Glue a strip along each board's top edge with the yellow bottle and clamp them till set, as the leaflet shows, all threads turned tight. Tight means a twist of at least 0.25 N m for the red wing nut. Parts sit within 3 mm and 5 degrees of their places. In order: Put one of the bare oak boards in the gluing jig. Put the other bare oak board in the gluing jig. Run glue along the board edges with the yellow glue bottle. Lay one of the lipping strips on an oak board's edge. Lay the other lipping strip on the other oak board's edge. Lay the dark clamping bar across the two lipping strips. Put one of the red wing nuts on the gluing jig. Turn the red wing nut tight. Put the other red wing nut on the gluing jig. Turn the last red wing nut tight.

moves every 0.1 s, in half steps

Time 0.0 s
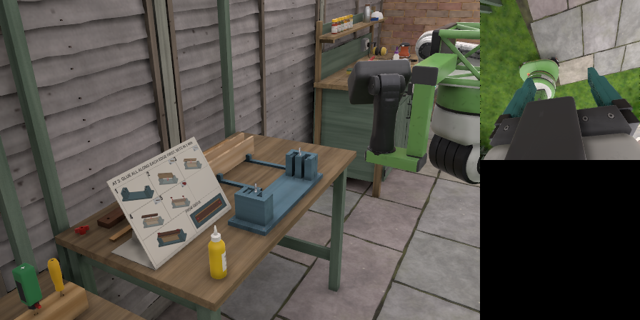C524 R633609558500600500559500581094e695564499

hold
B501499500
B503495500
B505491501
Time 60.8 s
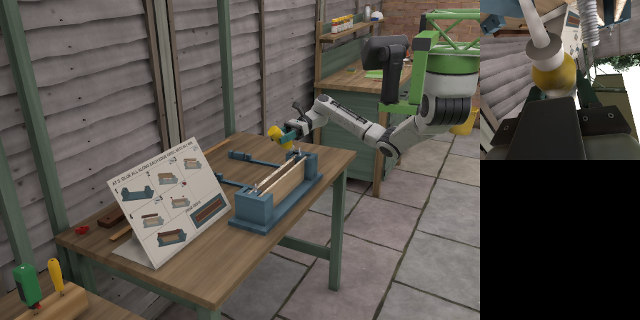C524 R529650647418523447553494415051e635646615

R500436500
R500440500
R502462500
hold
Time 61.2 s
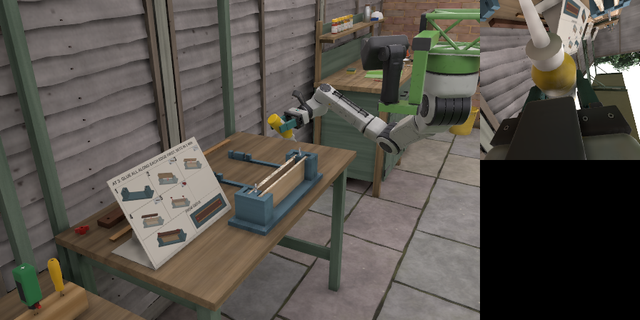C524 R529639647418523447553494415051e635642617

hold
hold
hold
R491496473507498505500
R481492443517496512500e508526481
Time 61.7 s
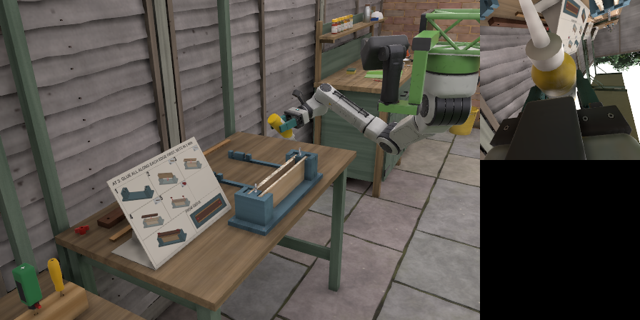C524 R528638645418523447554497416051e636643616

R470490416526492519500e508538471
R466488399531490524500e500544464
R463488389533490524500e493548459
R463486389533490524500e491542459
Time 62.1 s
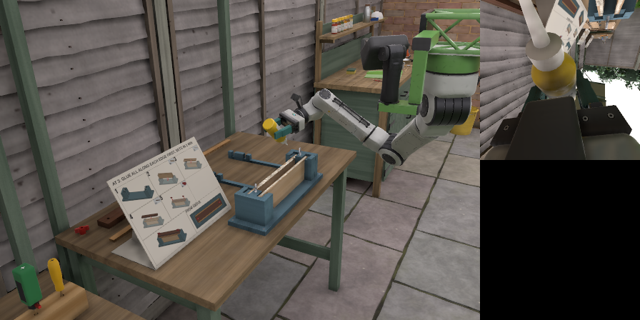C524 R522637628418522447557519420051e636652609

R463486389533490526500e487538460
R461488387533490526500e484534462
R463488389533492524500e482532464
R463488389535492524500e478528465
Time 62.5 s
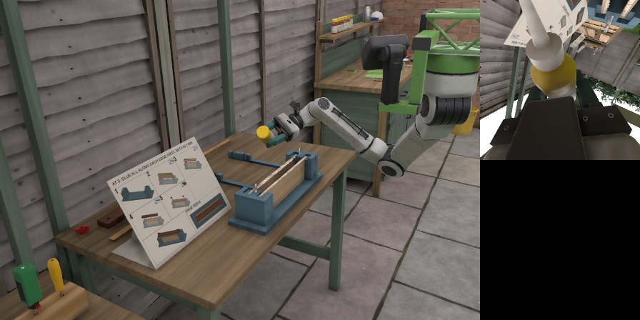C524 R514634604418520447556548432051e632660601

R463488389535492526500e474524467
R463488389533490526500
R463488389533492524500
R463486389535492524500
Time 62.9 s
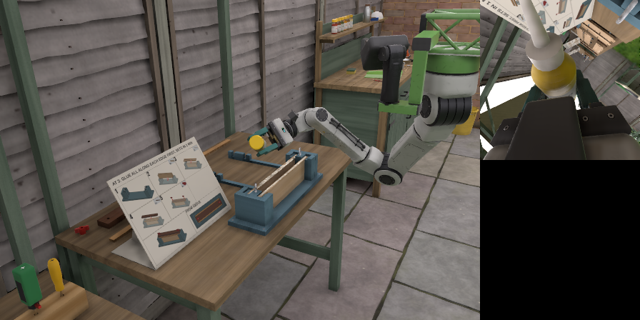C524 R505632578418519447547575454051e626664594

R463486389535492526500e465508476
R463488391533492526500e462504477
R463488389533492526500e459504475
R463488389535492524500e453502474
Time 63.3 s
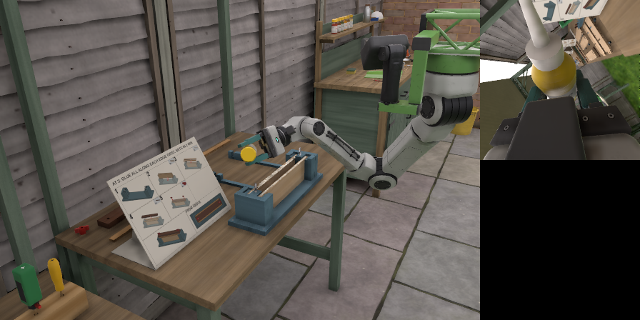C524 R497629555418517446533592478051e618665589

R463490389537494527500e451498476
R463492391539494529500
R460500394549492530500
R462508401559494529500
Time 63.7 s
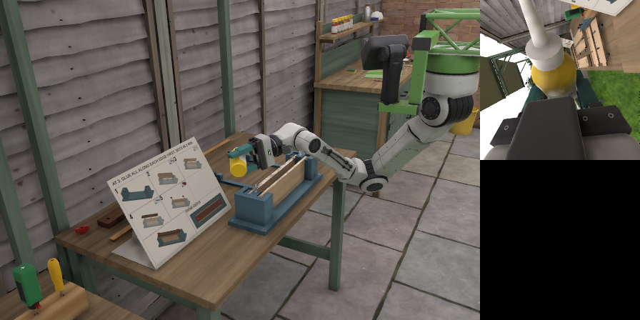C524 R490628534417516446517598504051e606664585

R464520415567496526500e441476487
R468526430570496523500e444470493
R472532446572496521500e445464501
R475534455574494519500
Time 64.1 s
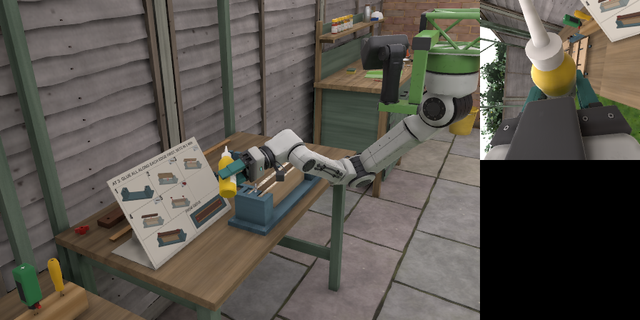C524 R482632517415526453499586551051e594658583

R477536461575492515500
R476536463573490513500
R477536461573486511500e437438502
R479538461572484507500e436432500
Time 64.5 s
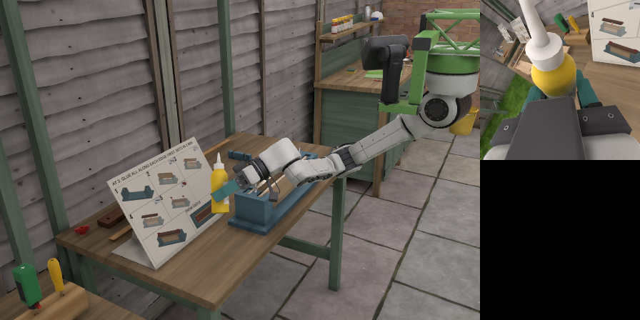C524 R476641507415540467484540590051e582647583

R480556465566484504500e447446490
R483578472556486503500e464470480
R490594483536490502500e490504479
R497598492516494502500e512530481
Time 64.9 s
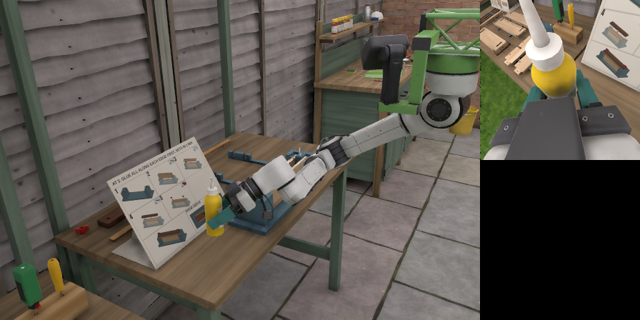C524 R473654501416549476475504597051e574640580

R500602496504498500500e525546479
R502600498e529548477
R502592500e527542477
R502578500e523536479
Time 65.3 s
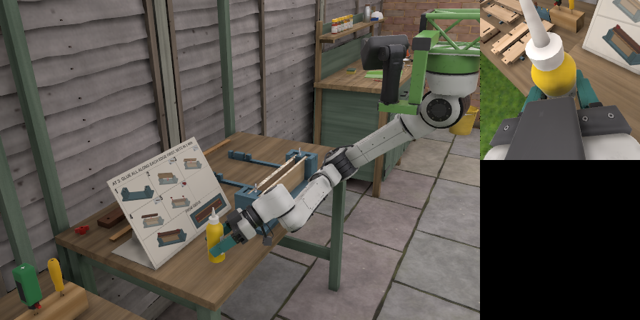C524 R472678501416550477473500596051e579650575

R502562500e518528482
R502546500
R500524500
R500508500
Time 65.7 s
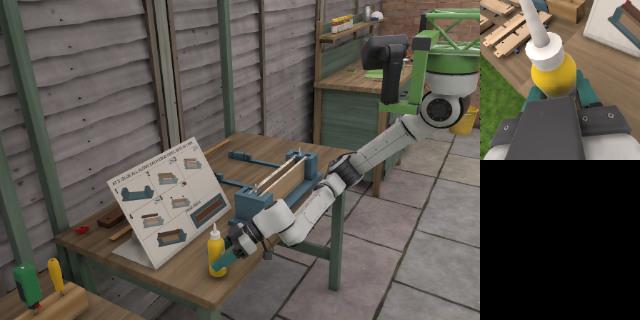C524 R473688500416550477473500596051e582654572

hold
hold
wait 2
R500502502502500500500
R500508502
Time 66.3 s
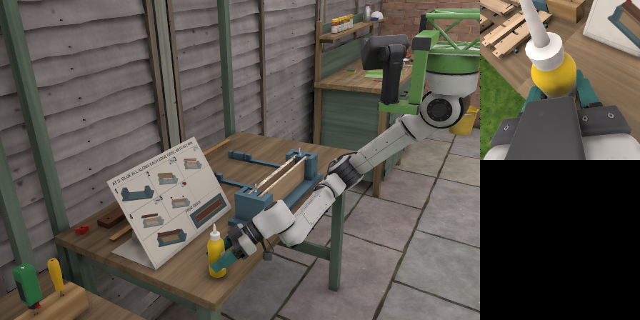C524 R472689501416550477473499596051e582654572

R500510502
R500510500
R500508500
R500498500
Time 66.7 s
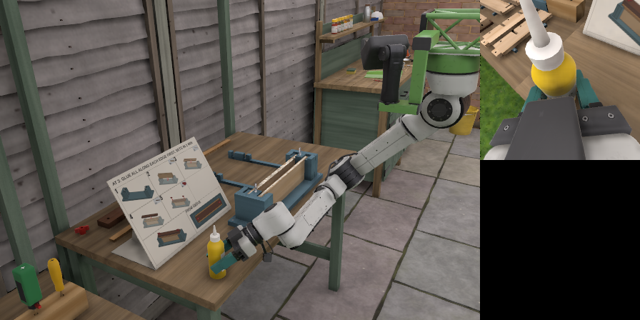C524 R472690501416550477473499596051e583655571

hold
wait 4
R502498500500500500540
R502500500500500500540
R500500500500500500540
